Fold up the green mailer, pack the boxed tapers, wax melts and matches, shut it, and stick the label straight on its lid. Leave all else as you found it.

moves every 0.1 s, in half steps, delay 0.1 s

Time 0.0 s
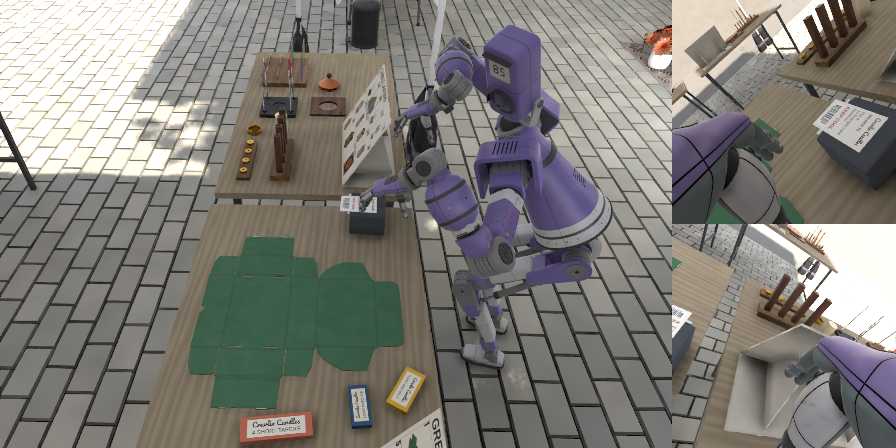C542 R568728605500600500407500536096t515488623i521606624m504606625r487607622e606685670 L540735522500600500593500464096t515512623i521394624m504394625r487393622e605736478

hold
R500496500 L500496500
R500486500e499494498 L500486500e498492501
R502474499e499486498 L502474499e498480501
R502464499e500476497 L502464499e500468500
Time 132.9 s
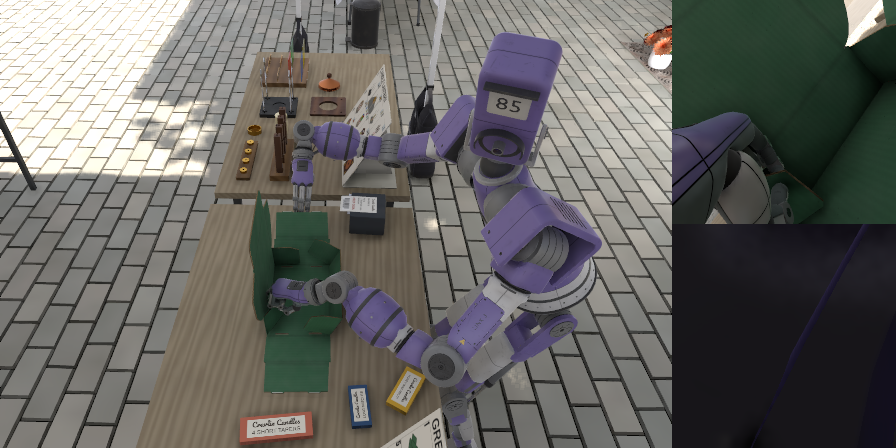C542 R483761554499596472499472404096t515488623i521604625m504606625r488607622e550725579 L467768460459591496585537462000t515460605i519447608m506454562r490457556e566744407

R498526483494500500500
R497520479494500500500
R497512476
R501504470497504500500
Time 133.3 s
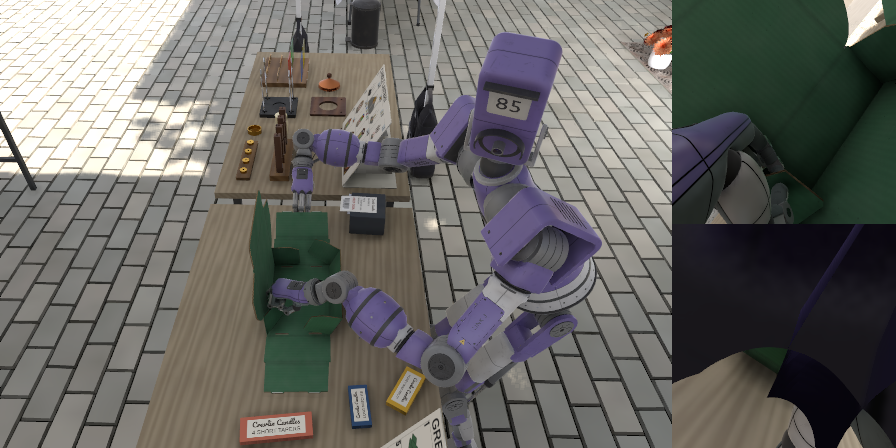C542 R483764549500595469498469405096t515488623i521604625m504606625r488607622e550728577 L467768460459591496585537462000t515460605i519447608m506454562r490457556e566744407

R507484457496516501500
R517466443496528501500
R522462433494534500500
R520470432493536501500
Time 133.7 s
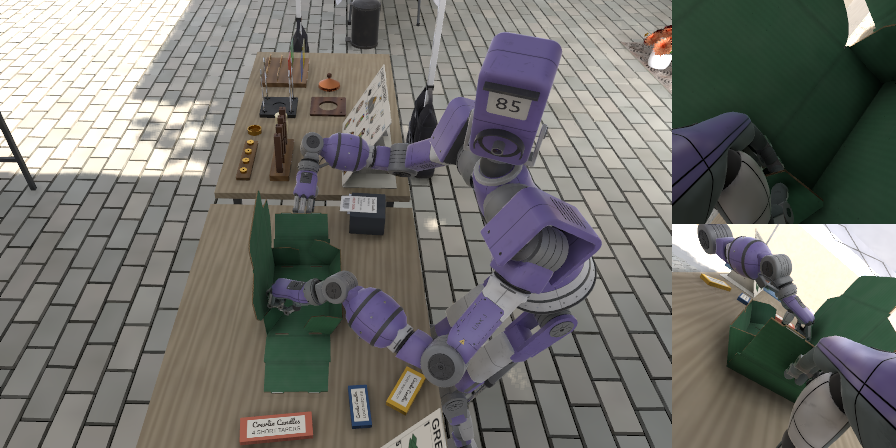C542 R486758538493594467482467408096t515488623i521604625m504606625r488607622e561734578 L467768460459591496585537462000t515460605i519447608m506454562r490457556e566744407

R519478433494536502500m500501500
R520486435494536502500
R518492442496536501500i501503499
R519496446496536501500i501504499
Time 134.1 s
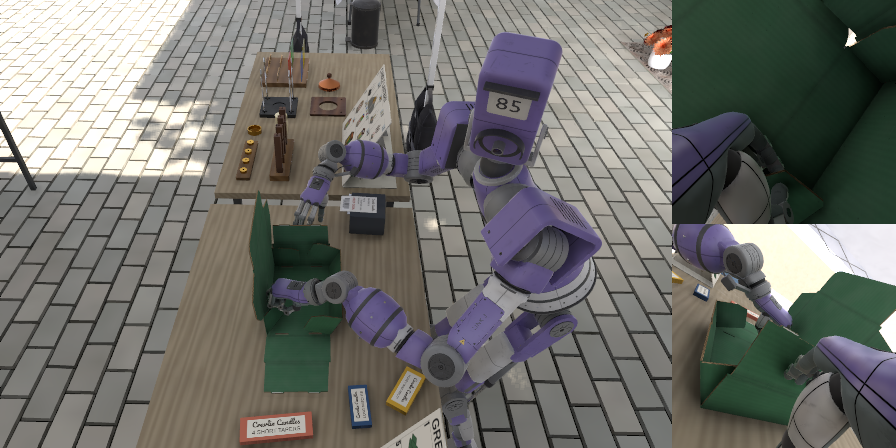C542 R490755524483593468458463417096t515488623i521603625m504606625r488607622e573740577 L467768460459591496585537462000t515460605i519447608m506454562r490457556e566744407

R517500453496536501500i501505498
R517504459497536500500
R515504463498536501500
R514504467500536500500i501503499
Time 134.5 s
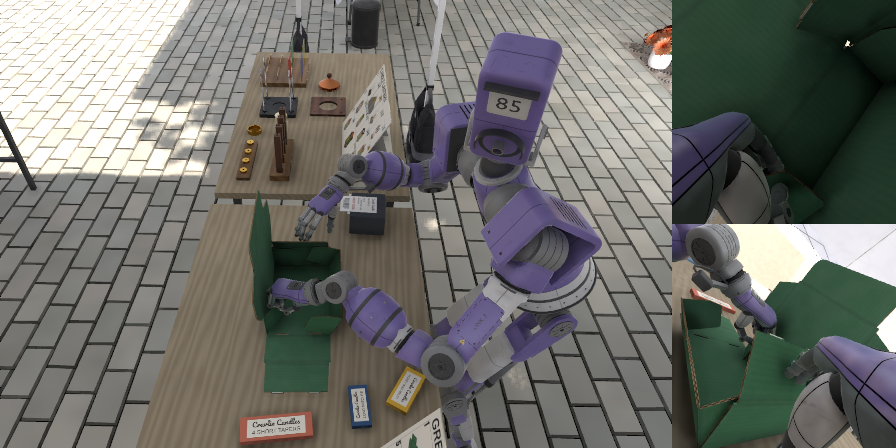C542 R493754515473592472437461433096t515488623i521606624m504606625r488607622e583746572 L467768460459591496585537462000t515460605i519447608m506454562r490457556e566744407

R514506467500536500500
R512506471500536500500
R512508474502536499500
R510510475502536499500i502500500
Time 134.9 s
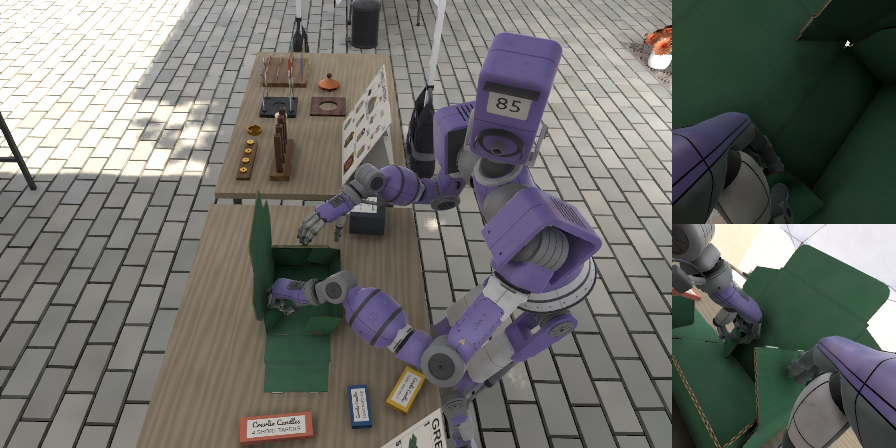C542 R496754510466592480421460453096t515488623i520608623m504606625r488607622e591753559 L467768460459591496585537462000t515460605i519447608m506454562r490457556e566744407

R507510475502536499500i502499500
R506510476502534499500t500501500i502498501m500499500r500499500e521520426
R503510482502524499500i502498501e513510457
R499510487500514500500i501495502m500497500r500497500e507504481
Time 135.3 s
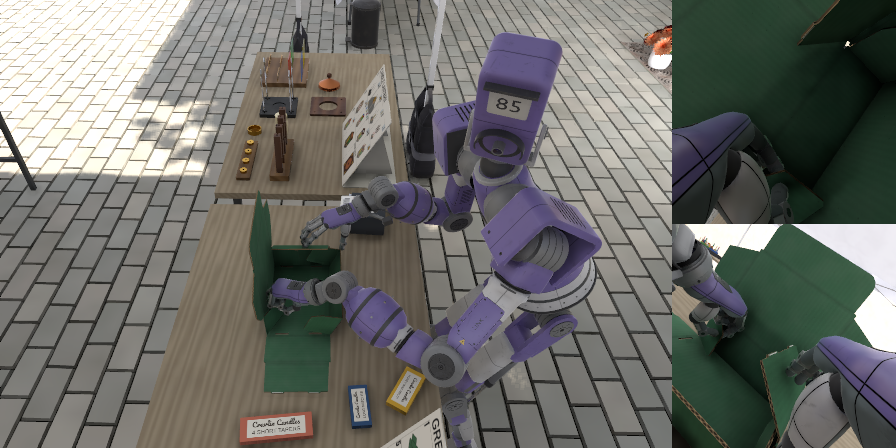C542 R498755506461591489412459474096t513487623i521607624m504606625r488606622e596758544 L467768460459591496585537462000t515460605i519447608m506454562r490457556e566745407

R495510488t502504502m500496500r500497500
R492510491502496499500t502506502i500492502m500497500
R489510494502492499500t501506502i500495501m500499500r500495500
R488510495500490497500t501513503i501493502m500498501r500494500
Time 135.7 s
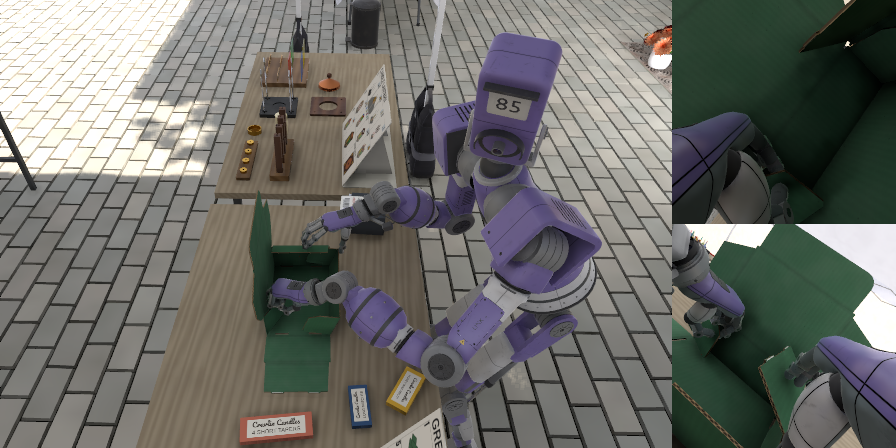C542 R497756504460591488413458475096t515491624i520602625m504602625r488602622e596758544 L467768460459591496585537462000t515460605i519447608m506454562r490457556e566745407

R488510495502488496500t500524503i501488503m500494501
R488510495503488495500t501535501i500481503m500491501
R492508497502492496500t501531499i500483502m500492500
Rt501520498i500486501m500495500r500498500
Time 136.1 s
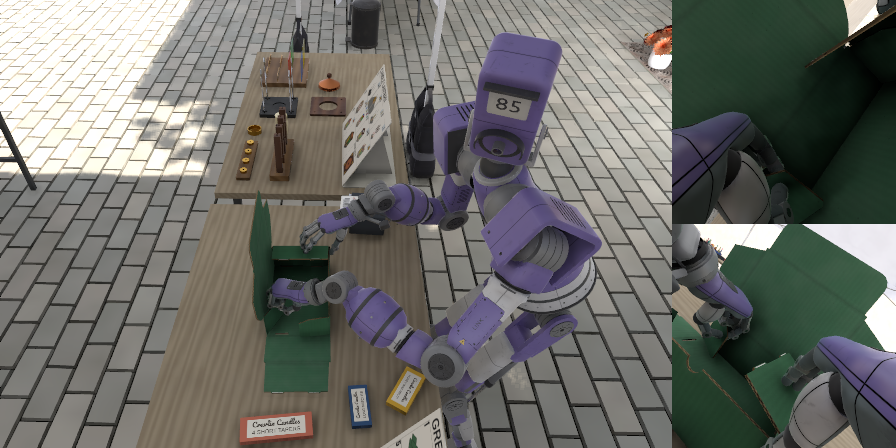C542 R495757503463592487414460468059t515517627i520589628m504594626r488597622e592757548 L467769460459591496585537462000t515460605i519447608m507454561r490457556e566745407

Rt501509497i501493499r500496500
Rt501510496i501485497m500486498r500494500 L501520502
Rt501508496i501487497r500490500
Rt500501498i500494498m500493499r500487500
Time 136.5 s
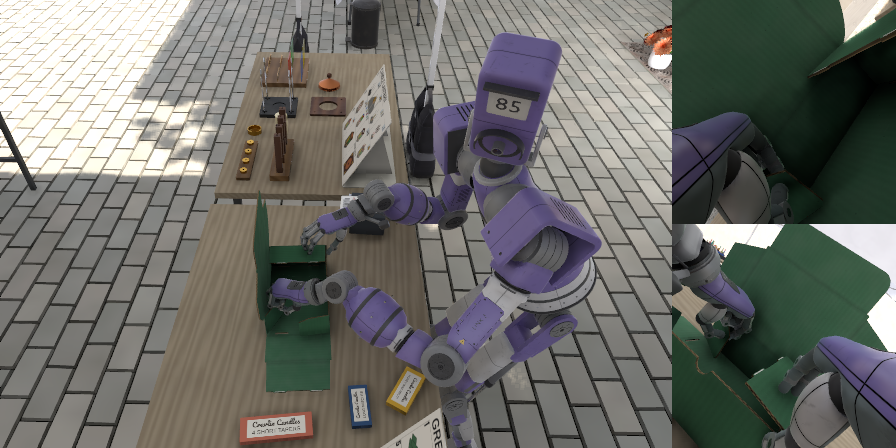C542 R495757503463592486414460468041t515523624i521577625m504580624r488588622e592757548 L467769460459591495585537463000t515460605i519447608m507454561r490457556e566745407

Rt500502499i500496499m500496500r500484500
Rr500488500
Rt500502500
R490504501502492496500t500500501i500498500r500497500
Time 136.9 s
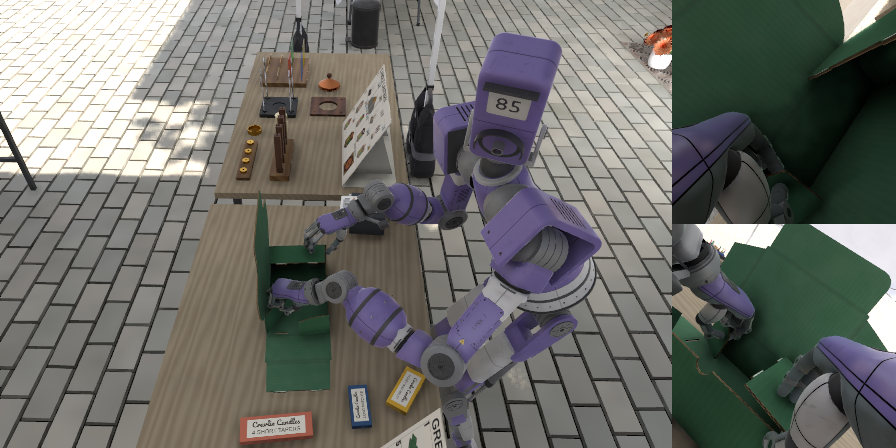C542 R495757503463592486414460468040t515522624i521576625m504578625r488574622e592757548 L467769460459591495585537463000t515460605i519447608m507454561r490457556e566745407

R477506504505480493500
R473508502506472489500t499500500r500499500
R483510496507468486500i501500501m500501501
R494510490510468484500t499501500
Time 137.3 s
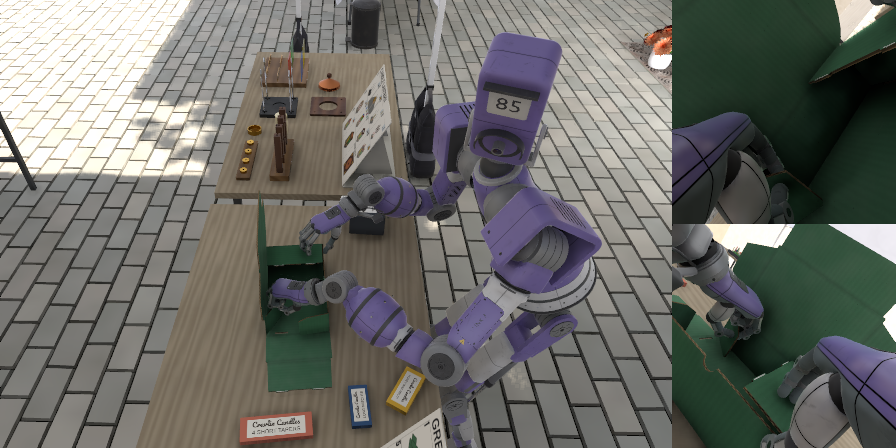C542 R492758503474595484420469448044t516518624i521575626m504578625r488573622e581754557 L467769460459591495585536463000t515460605i519447608m507454561r490457556e566745407

R497514487514470480500
R495516486517474477500
R495516488519482476500t500502500
R496518493519490476500i500501500
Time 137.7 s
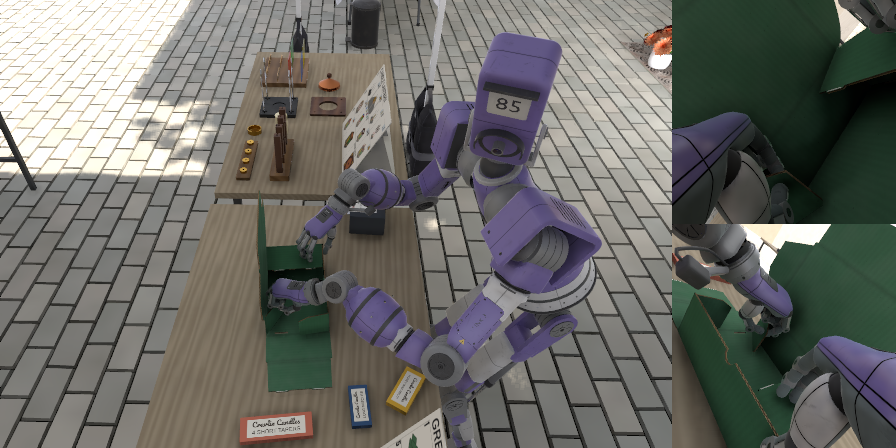C542 R493759501489599492426486434045t515517625i521575626m504578626r488572621e568749560 L467769460459591495585536463000t515460605i519447608m507454561r490457556e566745407

R495520497517500477500
R492520499517510477500
R491520502517516477500
R490520504517520477500
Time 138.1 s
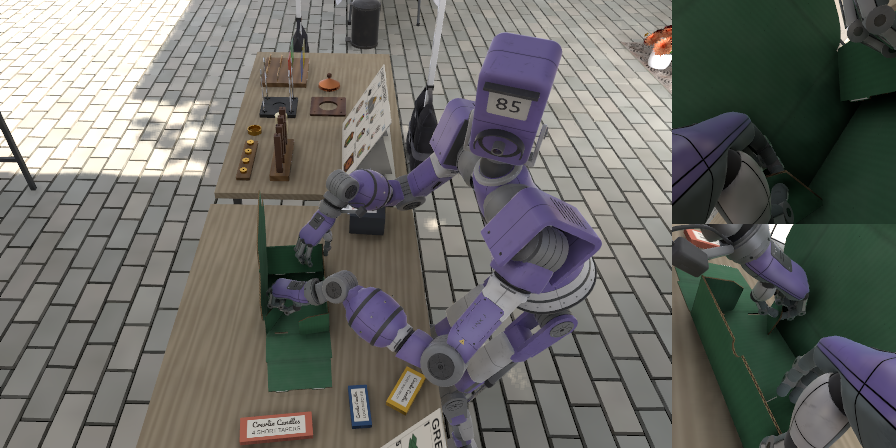C542 R492763501507600506421509440045t516517625i521576626m504578626r488572621e558747556 L467769460459591495585536463000t515460605i519447608m507454561r490457556e566745407

R490520506516524478500
R489518509513526481500
R489516512510528484500
R493514514t499500500i500502500m500502500r499502500
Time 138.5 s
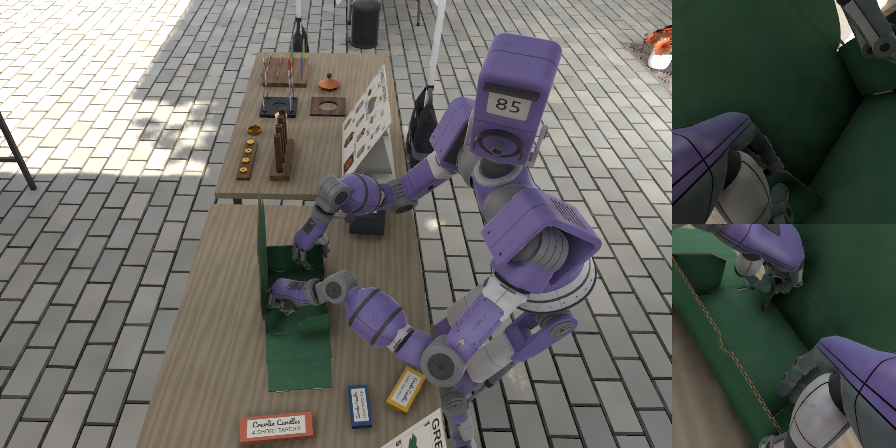C542 R491765503520597511414523454045t517517625i521576626m504578626r488573622e553746551 L467769460459591495585536463000t515460605i519447608m507454561r490457556e566745407

R502512514498498504500t498492500i500509500m500508500r499509501
R504512517492482512500t498483500i500517500m500515500r500513501
R503510519489474515500t499482500i500517500m500515500r500519500
R499508517489474515500t500500499i500498499m500498499r499505499
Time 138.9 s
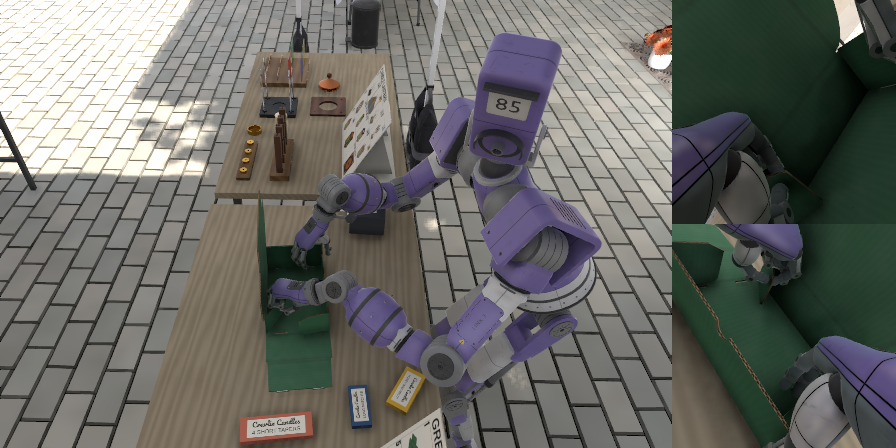C542 R492768506512599508419514443078t515501625i521594626m504594626r489590622e558747557 L467769460459591495585536463000t515460605i519447608m507454561r490457556e566745407

R495506512492476512500t500501499i500497499m500498499r498505499
R492506509494480508500t500498499i500502499m500501499r498506499
R489506509492482507500m500505500r498508499
R491504508492482507500t500499500i500501500m500501500r499503500
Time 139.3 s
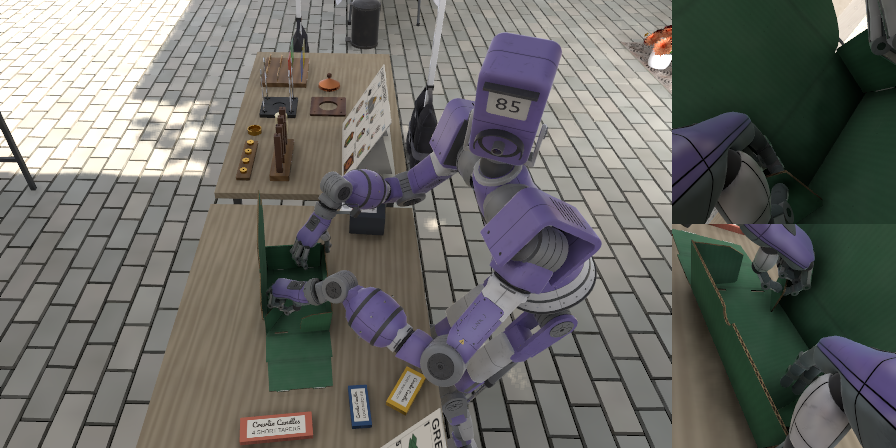C542 R491769508504600504428506431077t515501624i521593625m504593625r488596621e561746562 L467769460459591495585536463000t515460605i519447608m507454561r490457556e566745407

R491504508494482505500r499499500
R490504506495482504500r499497501
R490504506495482504500r499497501
R487506506494478505500t500502500i500499500r500499501
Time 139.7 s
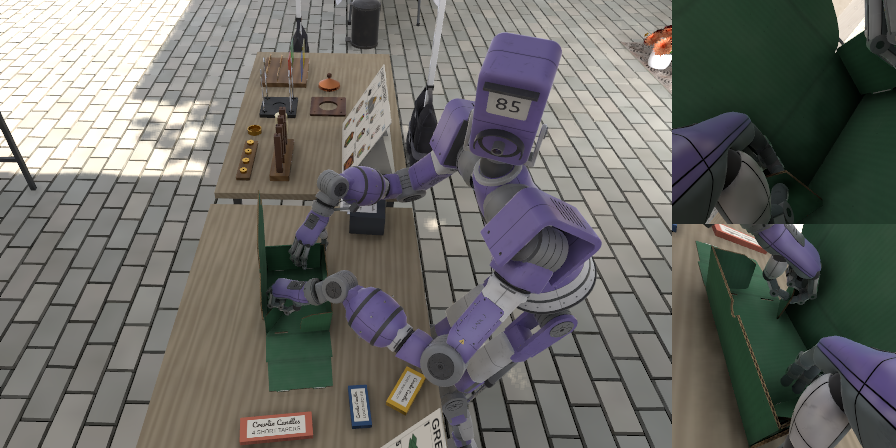C542 R489769509501600501437502422074t515502624i521591625m504591625r488594621e561745564 L467769460459591495585536463000t515460605i519447608m507454561r490457556e566745407

R482506507494470505500t500508500i499496500m500498500r500499500
R478504508493466504500t501516500i499491500m500495500r500498500
R477504507491464502500t501527498i499484500m500491500r500497500
R476504505491464502500t501525496i500484499m500489499r500496500
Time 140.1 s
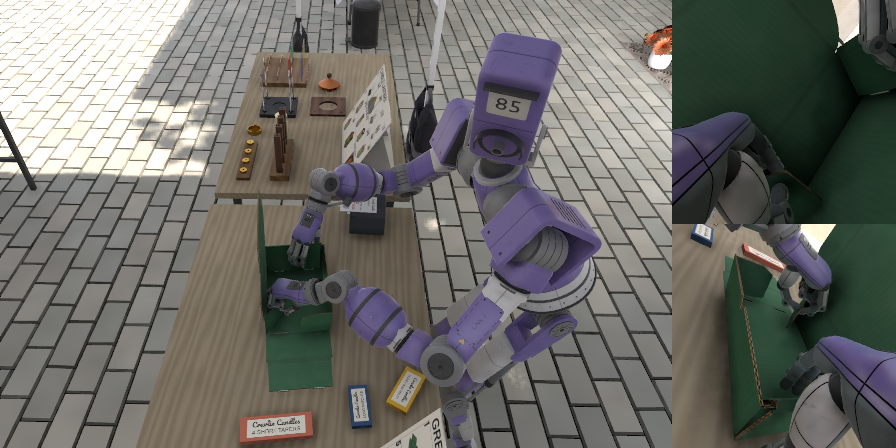C542 R485770510498600496458495409050t516519624i520581625m504586625r488593621e557742566 L467769460459591495585536463000t515460605i519447608m507454561r490457556e566745407

R476504505494464502500t499493500i501501500m500496500r499490500
R476502505496464501500t499486502i501504500m500496501r499488500
R477502504496464501500i500505500m500497501
R477502504496464501500t500499500i500498500m500493500r500491500
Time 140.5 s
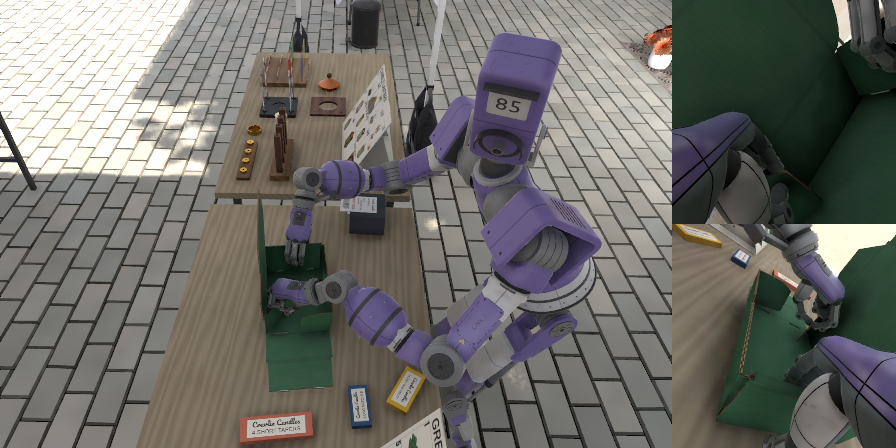C542 R481770511498600491484491402049t515516625i521580625m504580625r487583622e549738564 L467769460459591495585536463000t515460605i519447608m507454561r490457556e566745407

R479502503497466500500i500497500m500493500r500492500
R483502502500474500500r500493500
Rm500496500r500495499
hold
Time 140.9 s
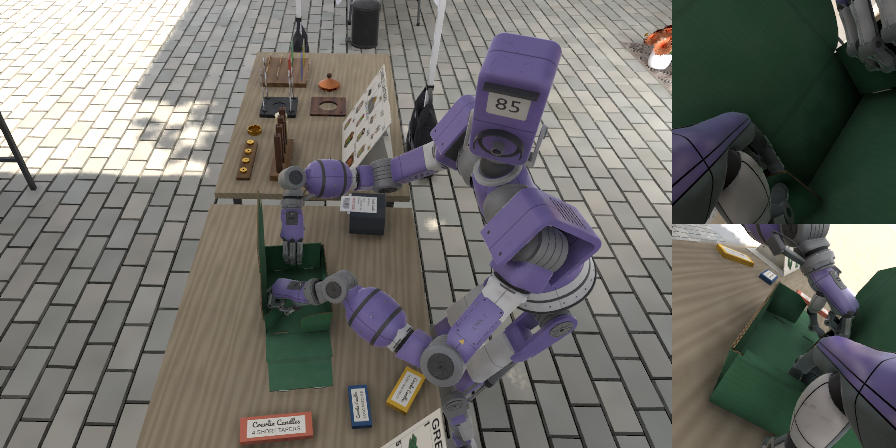C542 R478770511500599489503489401043t515517624i521577625m504575626r488575621e542734560 L467769460459591495585536463000t515460605i519447608m507454561r490457556e566745407

hold
R483502504499494498500t500502500i500498500m500497499r500498500
R468502506497490500500t500503500r500499500
R473502502496492498500t501513498i500493499m500495498
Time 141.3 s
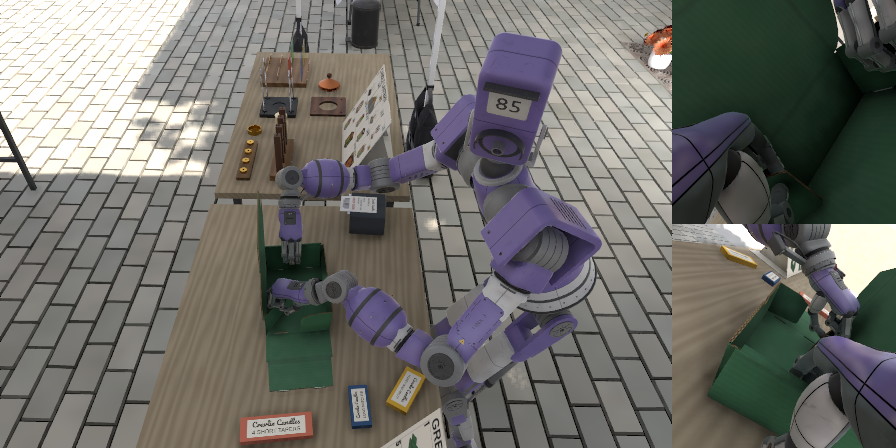C542 R474770512501599488507488401040t515520624i521575625m504574625r488575621e539732558 L467769461459591495585536463000t515460605i519447608m507454561r490457556e566745407

R489504499496496498500t501518496i500491498m500494498r500498500
R496504495497498500500t502523494i499487498m500492498r500497500
R498504494500498500500i499490498r500497500
Ri499492498m500495499r500496499
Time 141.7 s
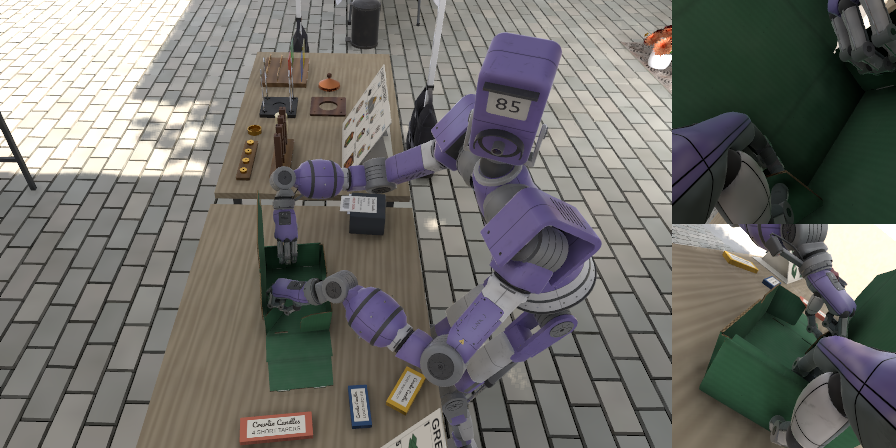C542 R474771511502599486510486401012t517540620i521566624m504567624r488572621e537731557 L467769461459591495585536463000t515460605i519447608m507454561r490457556e566745407

R499502496501498502500t501509497i500493498m500497499r500496499
R499502493504498502500
R498502491508498501500t501516494i500487497m500491499r500498500
R498502491511498501500m500491499r500498500
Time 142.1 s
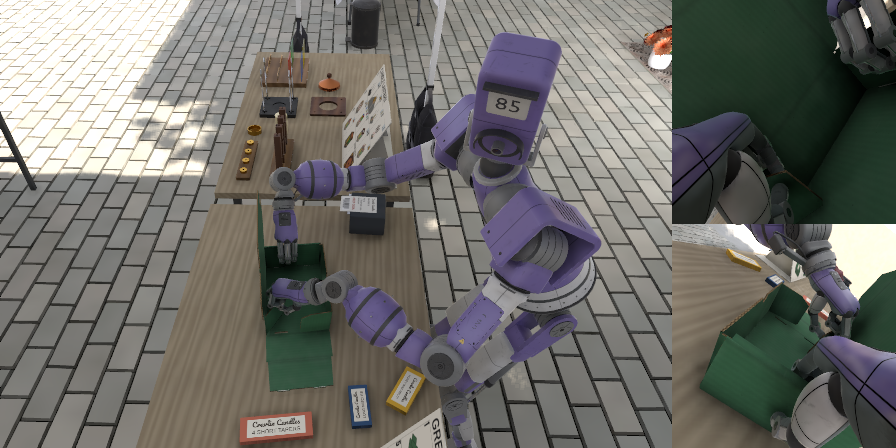C542 R473771511501600491511491401005t517541620i521560623m504561623r488568620e537731556 L467769461459591495585536463000t515460605i519447608m507454561r490457556e566745407

R498504491515500502500t501518493m500492499
R498504491520500501500t502520491i500490497m500493498r500498500
R499506493520500501500r500498500
R499508496508500501500t502521490i499490497m500493498
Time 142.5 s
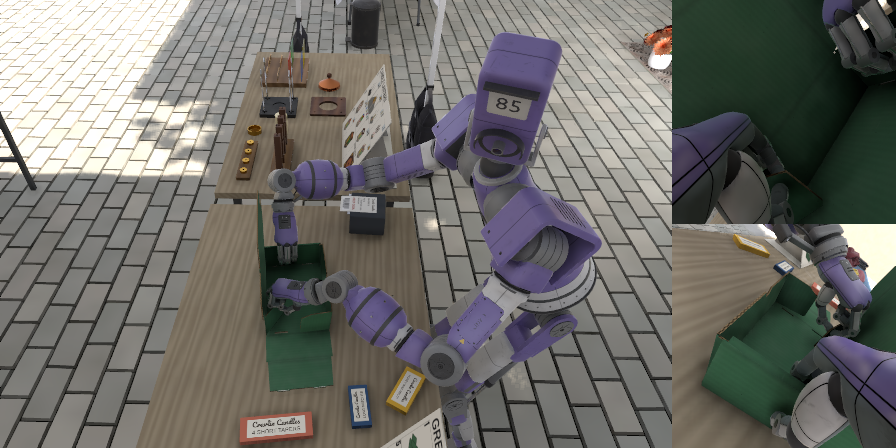C542 R473770511499600504511504401004t517540621i521559623m504559623r488565620e535730556 L467769460459591495585536463000t515460605i519447608m507454561r490457556e566745407

R497508500496500498500r500498500
R498508501493500498500
Rt501522490i500489497m501492498r500498500
Ri500488496
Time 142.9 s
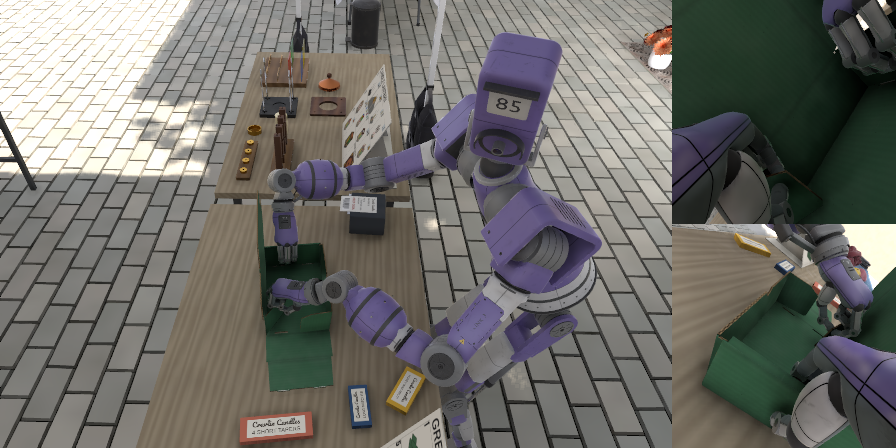C542 R473770511500600500511500401004t517541621i521559624m505560625r488562620e536730556 L467769460459591495585536463000t515460605i519447608m507454561r490457556e566745407

hold
Rt502522489m500491497r500498500 Lt504488493i503512492
L500516500t501496498i501505498m500500501
L500514500t500501500i501500500
L500510500t500502500i500499500
Rt501523489i499489496m500491496r500498500 L500508500t500502500i499498499
L500506500t500503500i499498499
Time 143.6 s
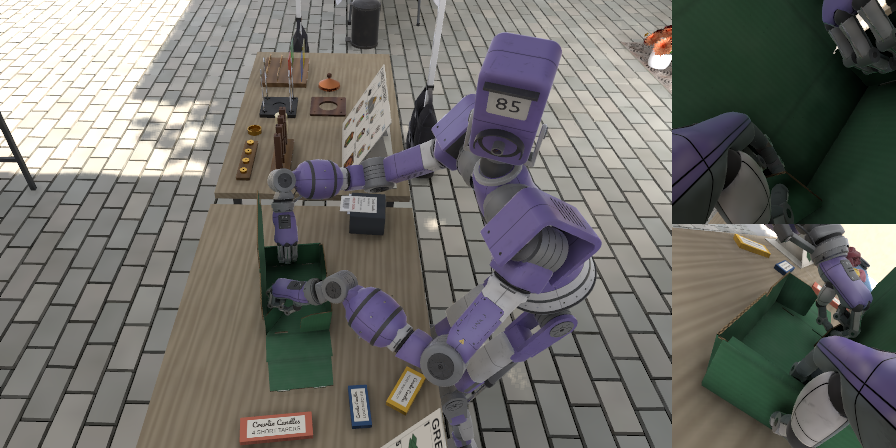C542 R473770511500600500512500401004t517541621i521559624m504559625r488561620e536730556 L468769461460591496586536463000t515462605i519445609m507454561r490457556e566745407

L500502500t501506500i500493499m500500502r500501502
L499500498t502507502i499492500m500502507r500501505
L499492498t502504501i499494500m500503511r500501505
L503464500m500502512r500501506
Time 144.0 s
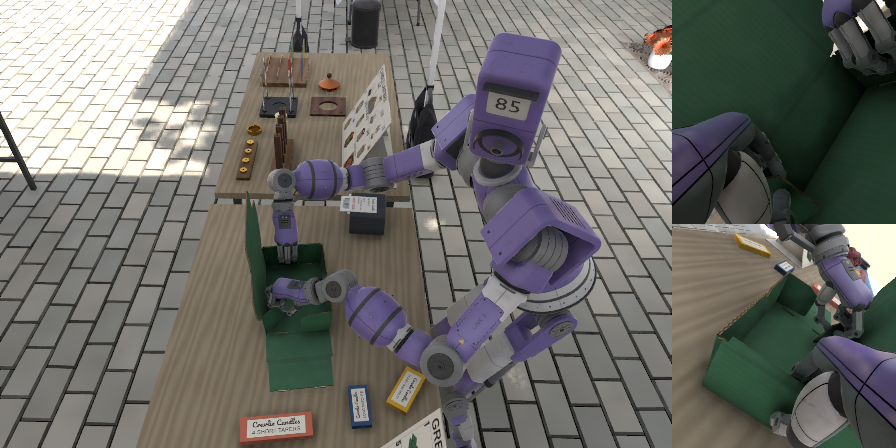C542 R473770511500600500512500401004t517541621i521559624m504559624r488561621e536730556 L468768461460592496586536463006t516468606i518438608m507455565r490458559e566744407

R498510501 L510438505500502500500t501497500i500504500m499500509r500502506
L520448525497514503500t501495500i501505500m500500503
L529480546493528504500i501505500
L532496557490534504500i501506500m500500499
